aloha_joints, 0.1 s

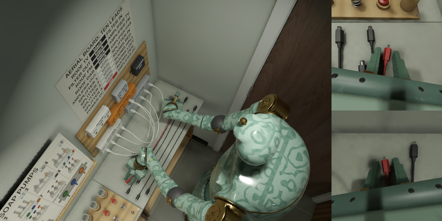R joints 32 -9 2 49 -31 -86 116, 530 -313 16, 20 -69 -70, -96 -28 1, 28. L joints 38 -1 -40 46 10 -106 143, 521 235 16, 21 67 -71, 96 -29 1, 25. Torso joints 396. Base. Camera 171 392 1593, 22 -36 -91, -87 -49 -2
[0.658, -0.018, -0.692, 0.802, 0.180, -1.843, 2.504, 0.23, 0.558, -0.150, 0.029, 0.857, -0.533, -1.507, 2.027, 0.26, 0.396, 0.000, 0.000, 0.000]

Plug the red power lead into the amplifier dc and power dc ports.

[0.658, -0.019, -0.694, 0.797, 0.179, -1.839, 2.505, 0.00, 0.561, -0.150, 0.029, 0.851, -0.534, -1.506, 2.029, 0.00, 0.396, 0.000, 0.000, 0.000]
